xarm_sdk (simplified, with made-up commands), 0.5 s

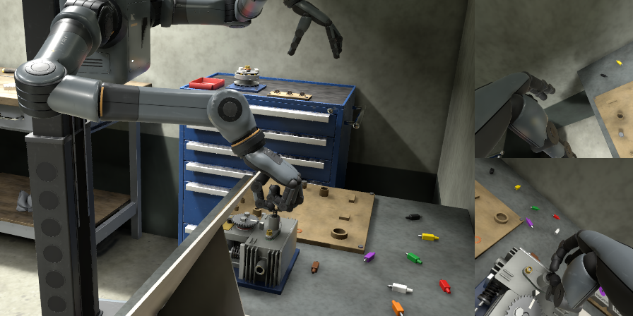R 532 -509 113, -3 2 -100, 99 -16 -3, 0, tips 17 35 107, 25 55 109, 6 44 64, -13 42 57. L 606 -12 362, 0 0 -100, -100 0 0, 96, tips 17 13 122, 29 -106 123, 6 -107 125, -18 -107 121. Base. Camera 523 -1417 522, -7 95 -32, 99 9 4
right.set_servo_cartesian([532.5, -509.2, 112.6, -178.2, -0.7, 80.9])
right.set_gripper_position(0)
right.move_thumb(16.5, 35.0, 107.1)
right.move_index(24.6, 54.8, 108.6)
right.move_middle(5.6, 44.2, 64.3)
right.move_ring(-13.5, 42.0, 56.9)
left.set_servo_cartesian([606.2, -12.3, 362.4, 180.0, 0.0, -90.0])
left.set_gripper_position(850)
left.move_thumb(16.9, 12.6, 122.0)
left.move_index(29.1, -106.0, 123.5)
left.move_middle(5.6, -106.9, 124.6)
left.move_ring(-18.0, -107.0, 121.0)
base.move(0.0, 0.0, 0.0)

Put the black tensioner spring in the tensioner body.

right.set_servo_cartesian([531.9, -508.5, 103.8, -178.3, -0.7, 80.9])
right.move_thumb(17.3, 38.8, 105.6)
right.move_index(24.7, 51.6, 106.5)
right.move_middle(5.6, 44.2, 64.2)
right.move_ring(-13.2, 41.2, 57.4)
left.set_servo_cartesian([606.2, -12.2, 362.5, 180.0, 0.0, -90.0])
